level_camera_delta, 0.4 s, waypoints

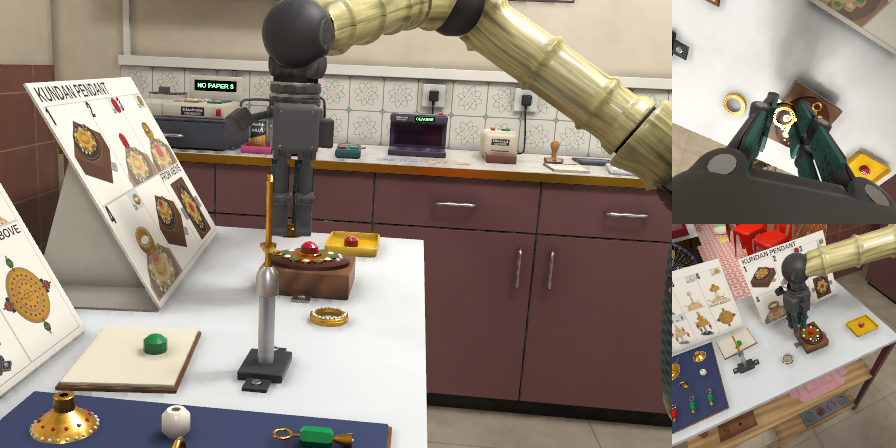R -51 197 917, -1 100 -1, -13 1 99, 26. Camera 1152, 1 21 98, 100 -4 0

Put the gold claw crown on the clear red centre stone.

R526512548500500500494
